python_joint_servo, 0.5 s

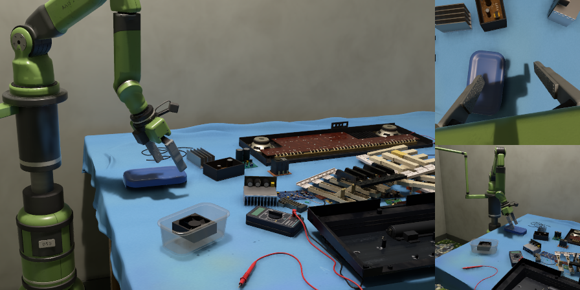R joints -1 53 128 119 33 -21, 365 97 81, 27 39 -88, 90 -42 9, 104. Camera 1101 -1090 593, -42 85 -32, 89 46 3
arm.servo_j([-0.019, 0.919, 2.239, 2.069, 0.581, -0.361])
arm.gripper.move(0.104)

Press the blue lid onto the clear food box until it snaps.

arm.servo_j([-0.220, 0.987, 2.436, 2.486, 0.944, -0.465])
